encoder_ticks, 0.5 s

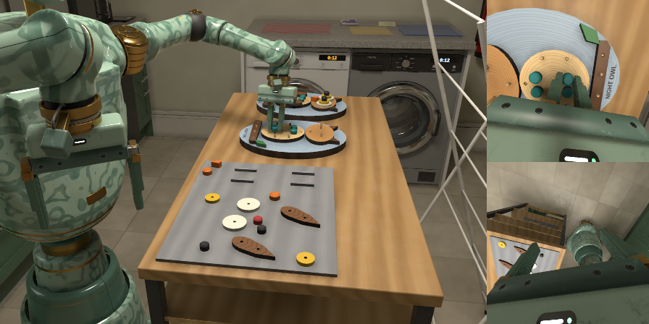R joints 128 52 -103 99 -112 121 -135, 481 -284 267, 1 0 -100, -65 -76 0, 110. L joints 75 97 -81 95 130 -87 -59, 355 545 56, 4 -22 -97, -98 -18 0, 20. Torso joints 307. Base. Camera 912 -631 594, -44 77 -45, 87 49 -2
3503,2637,880,3170,771,3424,511,110,2900,3146,1123,3131,3528,1054,1373,20,307,0,0,2048

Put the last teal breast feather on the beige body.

3502,2634,880,3167,771,3424,511,110,2888,3138,1108,3120,3516,1087,1353,0,306,0,0,2048
